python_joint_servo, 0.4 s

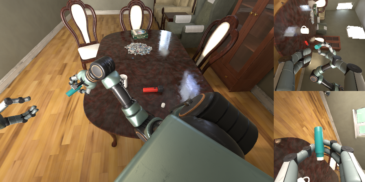R joints 23 6 118 24 -94 -1, 606 -186 323, 67 31 -67, 68 9 73, 17, tips 0 -18 145, 12 17 147, -12 16 146. L joints 47 0 54 82 -92 99, 640 4 342, -2 -99 -14, -4 -14 99, 45, tips 0 32 145, 12 -30 147, -12 -30 147. Torso joints 751. Camera 107 -60 753, 45 -51 -73, -75 -66 0
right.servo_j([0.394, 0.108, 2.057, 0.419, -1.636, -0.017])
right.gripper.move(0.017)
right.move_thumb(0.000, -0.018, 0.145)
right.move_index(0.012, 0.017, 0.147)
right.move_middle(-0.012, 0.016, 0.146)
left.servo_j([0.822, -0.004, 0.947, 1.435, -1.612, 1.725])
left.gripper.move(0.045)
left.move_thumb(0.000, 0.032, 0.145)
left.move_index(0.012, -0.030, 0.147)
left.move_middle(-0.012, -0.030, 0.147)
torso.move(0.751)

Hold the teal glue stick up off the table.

right.servo_j([0.466, -0.044, 1.970, 0.440, -1.590, -0.019])
right.gripper.move(0.002)
right.move_thumb(0.000, 0.007, 0.133)
right.move_index(0.012, -0.003, 0.139)
right.move_middle(-0.012, -0.003, 0.138)
left.servo_j([0.797, -0.041, 0.901, 1.548, -1.561, 1.667])
left.move_thumb(0.000, 0.031, 0.146)
left.move_index(0.012, -0.031, 0.147)
left.move_middle(-0.012, -0.031, 0.147)
